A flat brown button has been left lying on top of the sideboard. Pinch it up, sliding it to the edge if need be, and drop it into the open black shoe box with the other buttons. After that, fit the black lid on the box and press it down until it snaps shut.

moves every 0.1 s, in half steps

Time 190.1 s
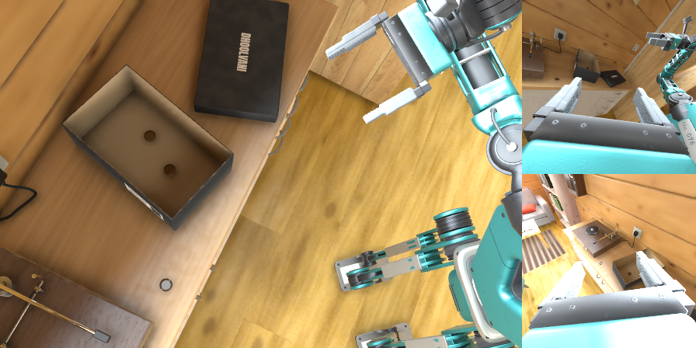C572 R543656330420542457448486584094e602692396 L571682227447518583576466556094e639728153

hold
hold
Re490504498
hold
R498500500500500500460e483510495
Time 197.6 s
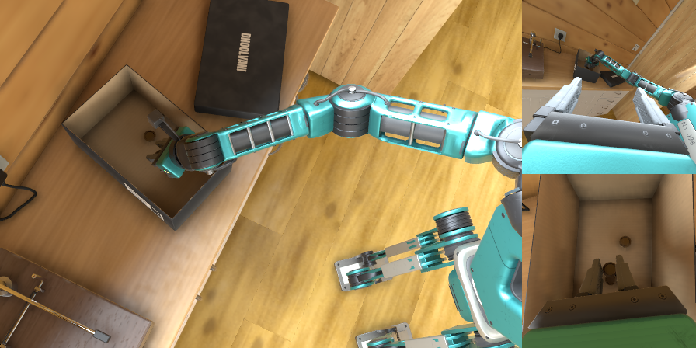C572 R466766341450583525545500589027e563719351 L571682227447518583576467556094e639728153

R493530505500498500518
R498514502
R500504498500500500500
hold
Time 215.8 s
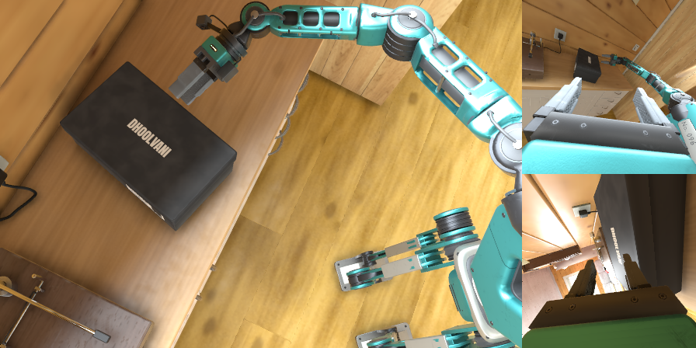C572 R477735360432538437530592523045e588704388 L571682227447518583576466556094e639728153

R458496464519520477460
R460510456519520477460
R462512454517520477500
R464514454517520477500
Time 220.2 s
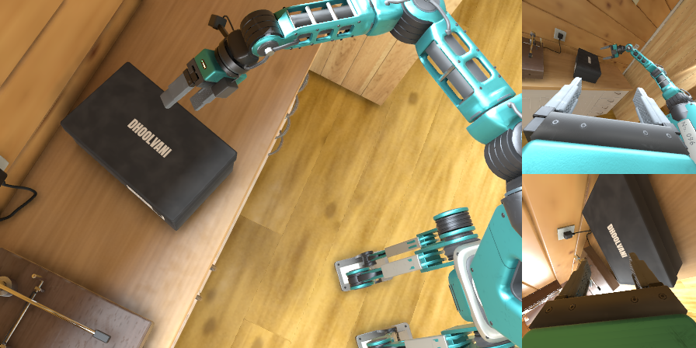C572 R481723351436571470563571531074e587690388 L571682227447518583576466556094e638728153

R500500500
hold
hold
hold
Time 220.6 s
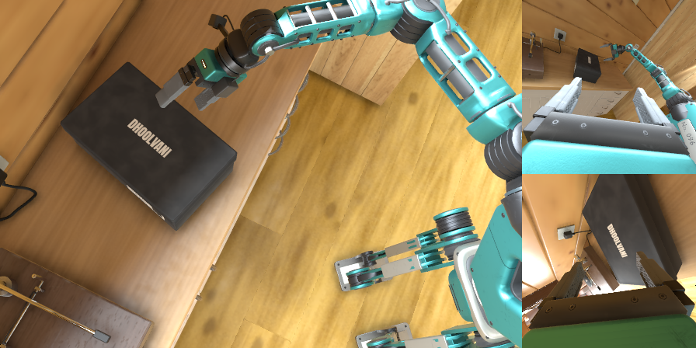C572 R481723352436571470563571531094e587690388 L571682227447518583576466556094e639728153

hold
hold
hold
hold
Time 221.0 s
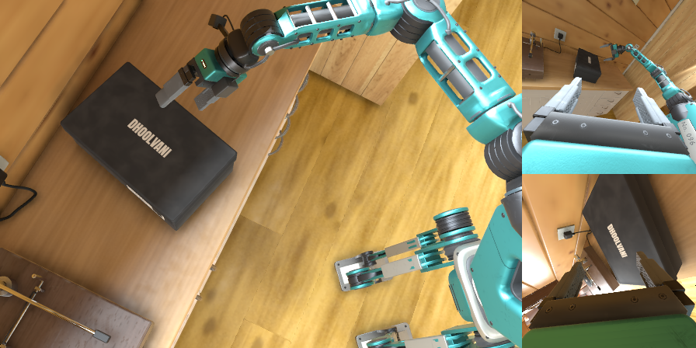C572 R481723352436571470563571531094e587690388 L571682227447518583576466556094e639728153

hold
hold
hold
hold
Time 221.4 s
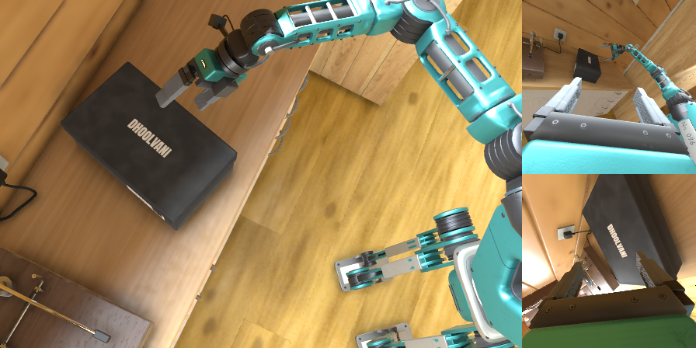C572 R481723352436571470563571531094e587690388 L571682227447518583576466556094e639728153

done
